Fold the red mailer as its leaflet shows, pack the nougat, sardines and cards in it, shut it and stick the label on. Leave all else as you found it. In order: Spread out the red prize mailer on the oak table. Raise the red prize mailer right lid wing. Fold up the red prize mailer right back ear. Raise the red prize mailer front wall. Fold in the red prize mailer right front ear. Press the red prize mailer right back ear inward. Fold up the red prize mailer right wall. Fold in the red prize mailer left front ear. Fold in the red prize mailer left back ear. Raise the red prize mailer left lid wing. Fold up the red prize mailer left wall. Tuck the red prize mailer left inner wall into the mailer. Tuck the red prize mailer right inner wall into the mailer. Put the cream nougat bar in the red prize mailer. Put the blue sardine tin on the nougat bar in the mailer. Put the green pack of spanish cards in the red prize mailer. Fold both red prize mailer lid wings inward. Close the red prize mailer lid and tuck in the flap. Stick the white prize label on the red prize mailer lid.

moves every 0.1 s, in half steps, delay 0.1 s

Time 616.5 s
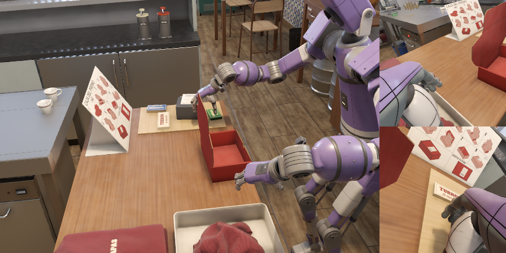C531 R505708633502600507403500526080t515499625i521594625m504595625r487595622e590677663 L543681467514591540594500467096t515512623i521394624m504394626r487393622e630642453

B507476515
B507473517
B508470519
B509467520
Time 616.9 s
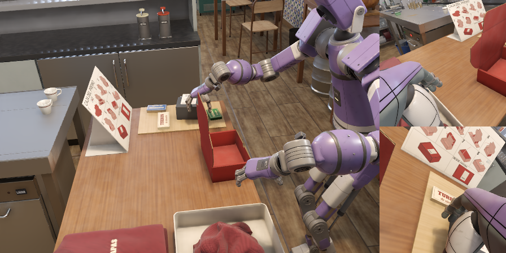C531 R498708636501600507402500521080t515499625i521594625m504595625r487595622e582677671 L544681472512591540596500471096t515512623i521394624m504394626r487393622e631642462

B510465521
B510463523
B510462524
B511462523
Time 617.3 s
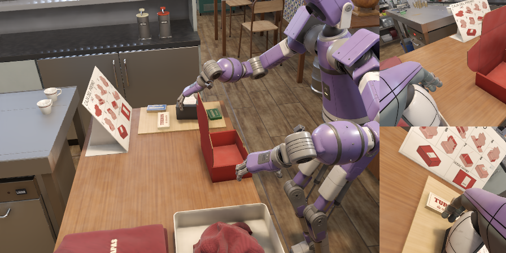C531 R488708641501600507401500514080t515499625i521594625m504595625r487595622e569677681 L545681480509591541597500478096t515512623i521394624m504394626r487393622e633642476

B511462524
B511461524
B511460525
B511461524
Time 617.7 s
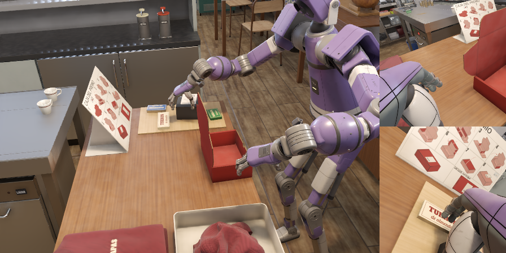C531 R477708645500600507400500507080t515499625i521594625m504595625r487595622e555677690 L545681489506591542599500485096t515512623i521394624m504394626r487393622e633642491

B511463523
B510465522
B509465522
B509467520
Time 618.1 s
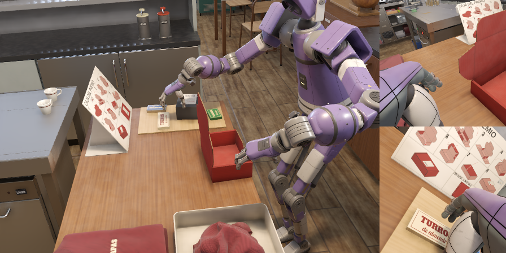C531 R467708648500600507400500501080t515499625i521594625m504595625r487595622e542677698 L545681496504591542600500491096t515512623i521394624m504394626r487393622e632642504

B508470518
B508473517
B507476515
B505480512
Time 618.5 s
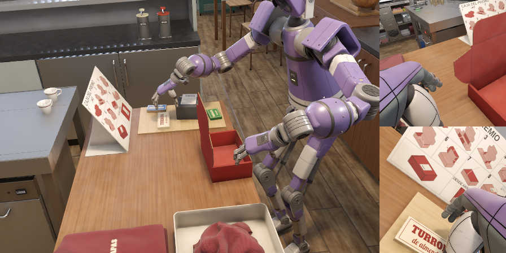C531 R458708650500600507400500496080t515499625i521594625m504595625r487595622e531677704 L544681502502591542600500496096t515512623i521394624m504394626r487393622e631642515

B504483510
B503486509
B503491506
B502495503
